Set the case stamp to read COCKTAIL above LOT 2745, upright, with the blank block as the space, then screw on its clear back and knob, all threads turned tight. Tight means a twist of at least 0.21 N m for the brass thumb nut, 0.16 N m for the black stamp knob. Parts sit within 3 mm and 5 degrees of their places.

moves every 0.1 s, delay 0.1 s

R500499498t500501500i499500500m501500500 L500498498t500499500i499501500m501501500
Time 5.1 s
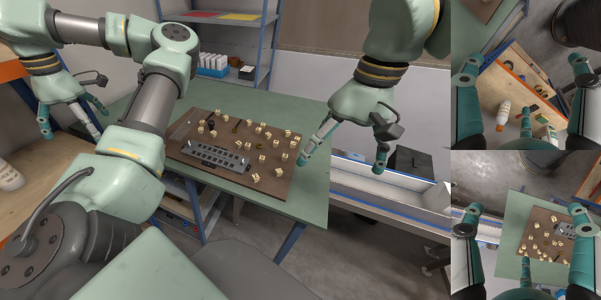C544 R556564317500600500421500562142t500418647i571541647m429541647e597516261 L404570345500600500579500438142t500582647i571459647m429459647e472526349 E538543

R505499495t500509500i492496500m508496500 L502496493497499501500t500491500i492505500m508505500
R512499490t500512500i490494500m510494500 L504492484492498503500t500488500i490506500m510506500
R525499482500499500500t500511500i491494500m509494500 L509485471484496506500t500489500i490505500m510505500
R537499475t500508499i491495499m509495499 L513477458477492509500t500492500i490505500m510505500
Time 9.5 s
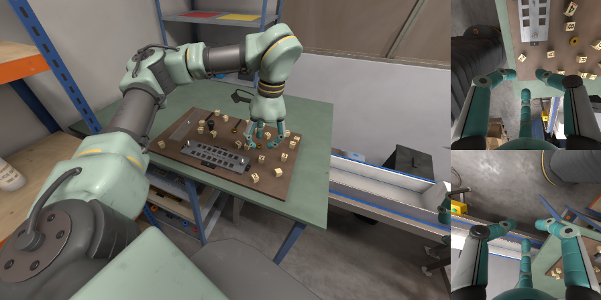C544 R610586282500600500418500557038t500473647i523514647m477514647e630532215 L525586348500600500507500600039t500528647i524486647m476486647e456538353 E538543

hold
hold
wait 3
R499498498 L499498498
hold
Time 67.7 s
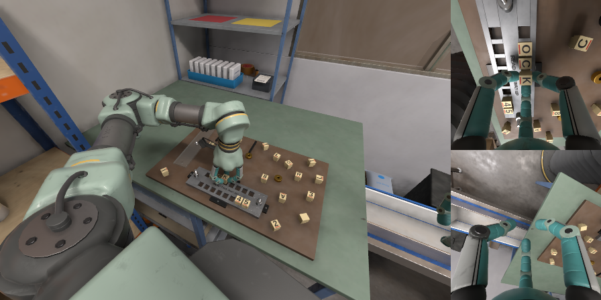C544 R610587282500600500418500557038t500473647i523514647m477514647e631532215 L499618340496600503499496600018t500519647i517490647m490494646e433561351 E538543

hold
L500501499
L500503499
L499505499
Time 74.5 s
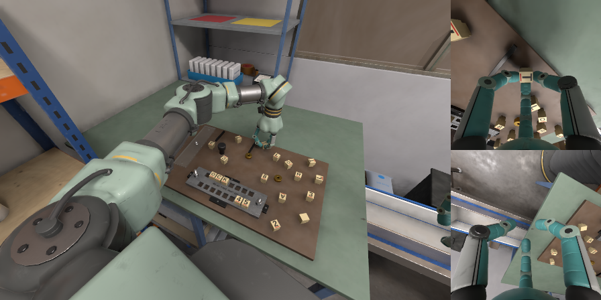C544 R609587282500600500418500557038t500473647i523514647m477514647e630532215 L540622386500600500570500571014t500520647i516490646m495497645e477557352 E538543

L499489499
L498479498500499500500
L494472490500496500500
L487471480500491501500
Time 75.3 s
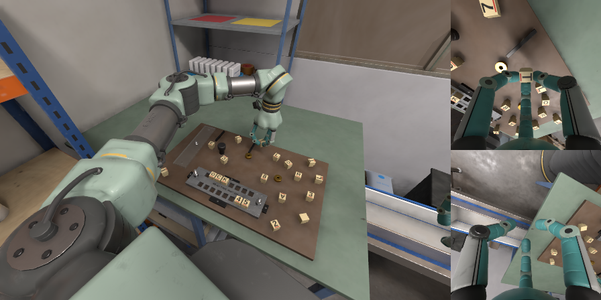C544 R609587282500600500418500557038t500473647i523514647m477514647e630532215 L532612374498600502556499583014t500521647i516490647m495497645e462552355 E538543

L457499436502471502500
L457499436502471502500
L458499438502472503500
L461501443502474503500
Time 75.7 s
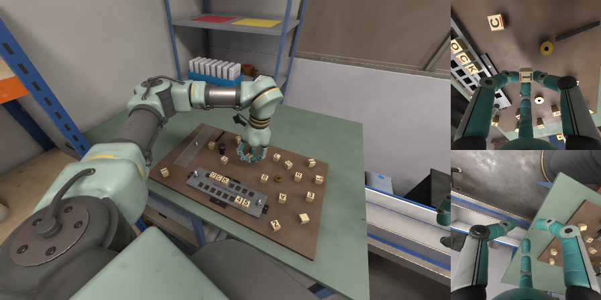C544 R609587282500600500418500557038t500473647i523514647m477514647e631533215 L516612350495600505521497598014t500521647i516490647m495497645e449556354 E538543

L469507453501478502500
L477514465501484501500
L487516479500490501500
L493514490
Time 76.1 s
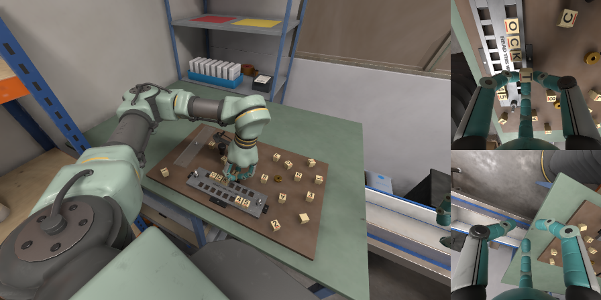C544 R610587282500600500418500557038t500473647i523514647m477514647e631533215 L507616337492600505499495600014t500521647i516490647m495497645e444561353 E538543

L497508496
L499504498
hold
hold
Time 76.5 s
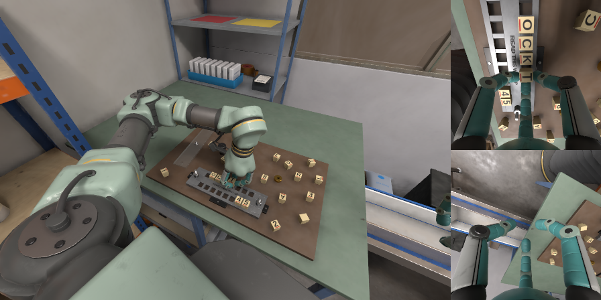C544 R609588282500600500418500557038t500473647i523514647m477514647e631533215 L506619336492600505498495600014t500521647i516490647m495497645e444562353 E538543

hold
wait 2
L500499500
hold
hold
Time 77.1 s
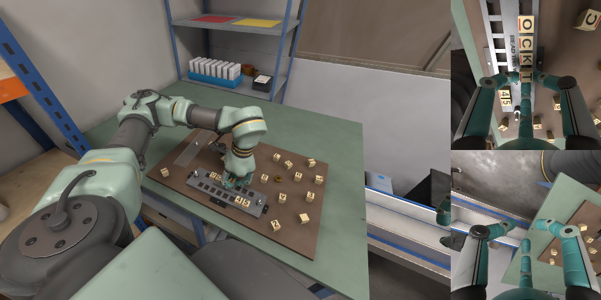C544 R609587282500600500418500557038t500473647i523514647m477514647e631533215 L506619336492600504498495600014t500521647i516490647m495497645e444562353 E538543

L500498499
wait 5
L499499499501502502500
L498499499501503504500
L498500499501502504500
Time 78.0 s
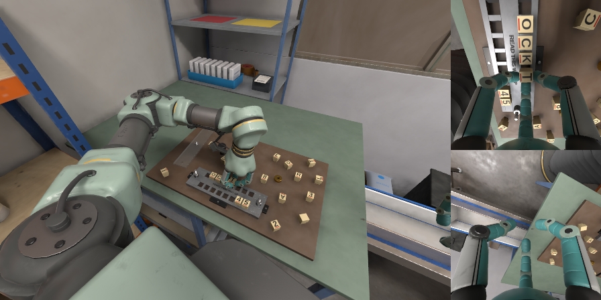C544 R609587282500600500418500557038t500473647i523514647m477514647e631533215 L506619336491599505499495600014t500521647i516490647m495497645e445562353 E538543

L499502499
L500503499
L500504499
L499505499
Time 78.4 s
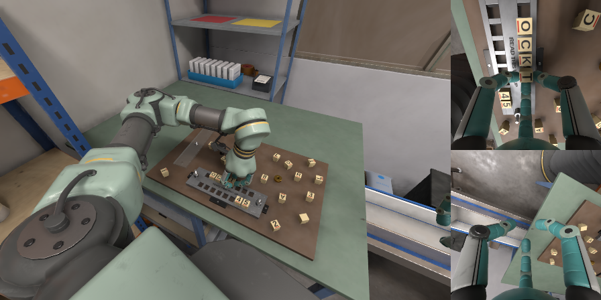C544 R609588282500600500418500557038t500473647i523514647m477514647e631533215 L506620337488599506501494600014t500521647i516490647m495497645e446562353 E538543

L499505499
L499503499
hold
hold
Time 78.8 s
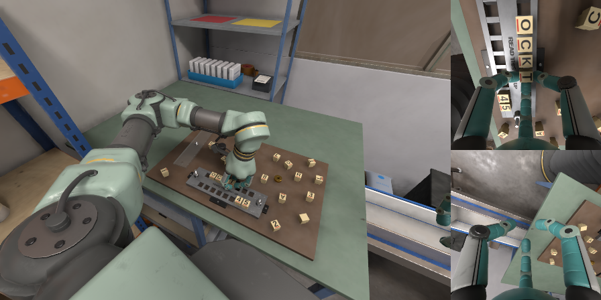C544 R609587282500600500418500557038t500473647i523514647m477514647e631533215 L506621336488599506501494600014t500521647i516490647m495497645e446563353 E538543

hold
L499502499
L499503499m501500500
L499503499t500499500i499501500
L500500499t500501500i501500500m499500500
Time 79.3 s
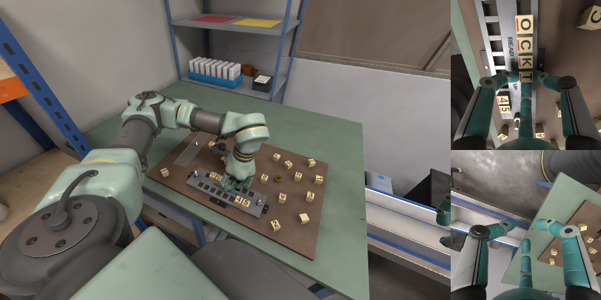C544 R609587282500600500418500557038t500473647i523514647m477514647e631533215 L506622336488599506501494600015t500521647i516490647m495497646e446563353 E538543

L500498499t500502500i502499500m498499500
L500496499t500504500i503498500m497498500
L499489499t500505500i504498500m496497500
L499480500500501500500t500505500i505498500m486492501
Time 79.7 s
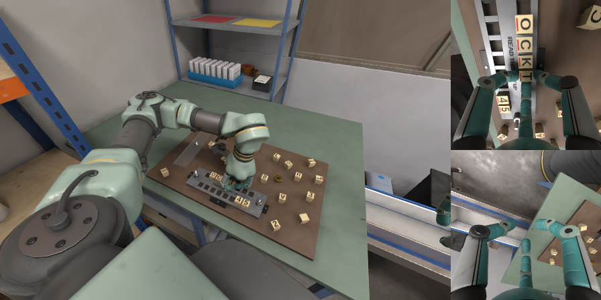C544 R609588282500600500418500557038t500473647i523514647m477514647e631533215 L506621336488599506501494600024t500526647i520488647m491495645e446563353 E538543

L500474509500503500500t500501500i503499500m486492501
L502473521499506499500
L504481539498510498500t500500499i502499500m493496501
L506489554497514497500t500501500m496498500
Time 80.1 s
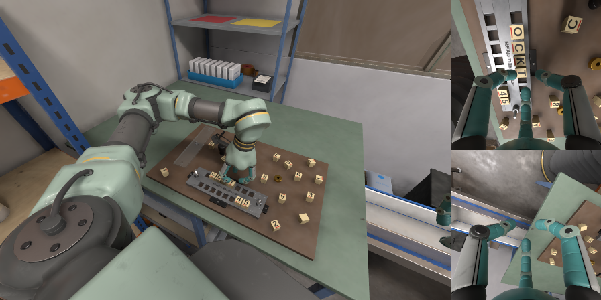C544 R609587282500600500418500557038t500473647i523514647m477514647e631533215 L507613345490599505509496600036t500526646i523487647m478487647e444557354 E538543

L506496567497517497500
L507498574497518496500
L507499577497519496500
L508498577498520496500
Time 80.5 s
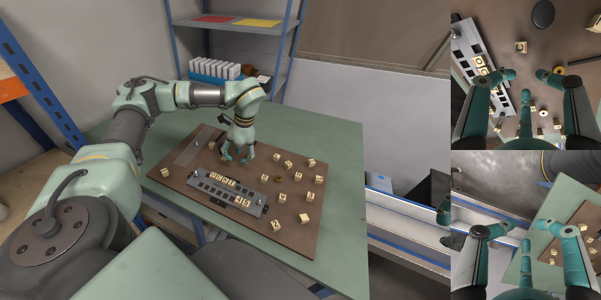C544 R610587282500600500418500557038t500473647i523514647m477514647e631533215 L510613367494600502527500596039t500527647i524486647m477487646e444554353 E538543

L507498573498519496500
L507498568499518496500
L506498555500515496500
L504500541500511497500
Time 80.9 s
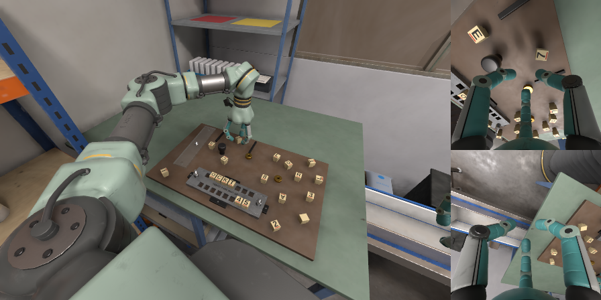C544 R609587282500600500418500557038t500473647i523514647m477514647e631533215 L512613391499600500547501588039t500527647i524486647m477486646e452552354 E538543

L502503523
L501507509501503499500
L500506501
hold
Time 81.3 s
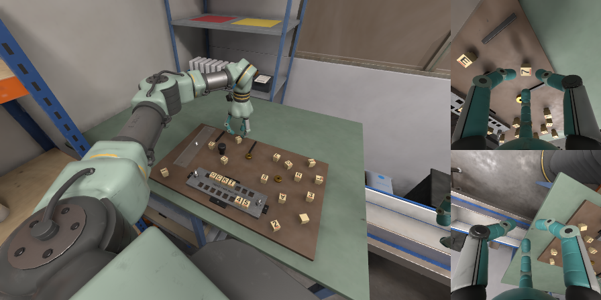C544 R609587282500600500418500557038t500473647i523514647m477514647e631532215 L513615397500600500552500586039t500527647i524486647m477486646e456553354 E538543

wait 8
L499498498
hold
hold
hold
L500502498
L500506498
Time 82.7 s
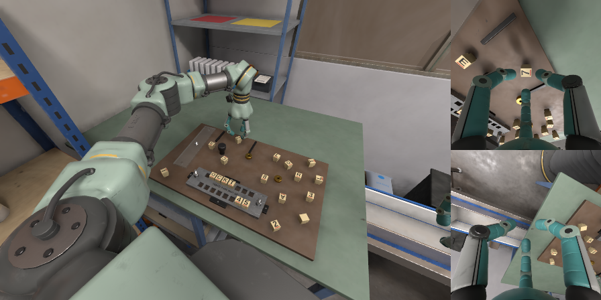C544 R609587282500600500418500557038t500473647i523514647m477514647e631532215 L513615397500600500552500586039t500527647i524486647m477486646e455553354 E538543

L500511498
L500514498t500495500i496503500m503502500
L499516498i495503500m504502500
L499514498t500494500i495503500m504502500
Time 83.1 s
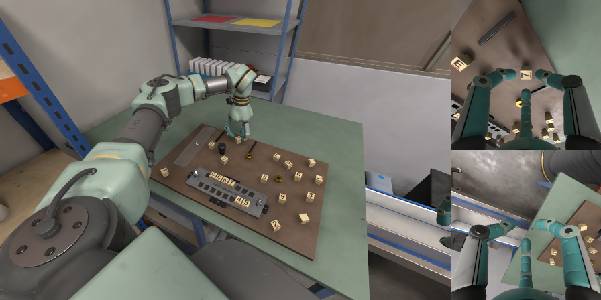C544 R609587282500600500418500557038t500473647i523514647m477514647e631532215 L513620397500600500552500586033t500524647i521488647m479488646e456556354 E538543

L499508498t500495500i495503500m504502500
Lt500495500i495503500m504502500
L500500499t500499500i497502500m504502500
Li500501499m504502500
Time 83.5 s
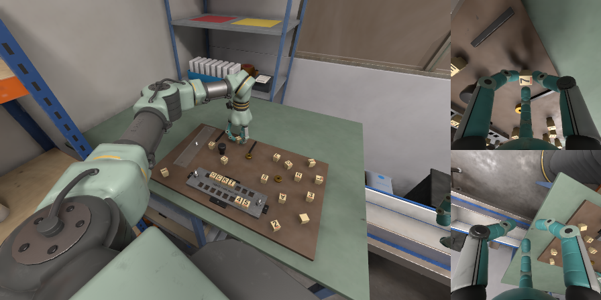C544 R609587282500600500418500557038t500473647i523514647m477514647e631533215 L513622397500600500552500586024t500520647i517489648m483490646e456557354 E538543

Lm504503500
Lm504503500
Lm504503500
Lm504502500
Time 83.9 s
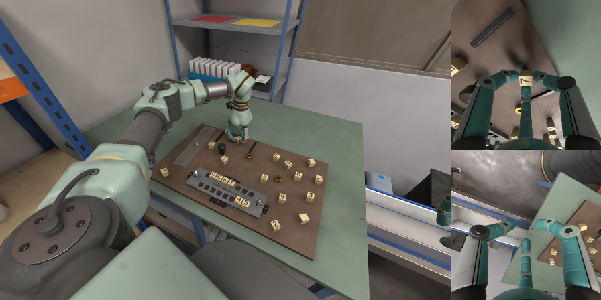C544 R609587282500600500418500557038t500473647i523514647m477514647e631533215 L513623397500600500552500586021t500520647i518489647m487493647e456558354 E538543

Lm504502500
Lt500498499i499501499m501500499
Lt500495498i495503498m504502497
hold
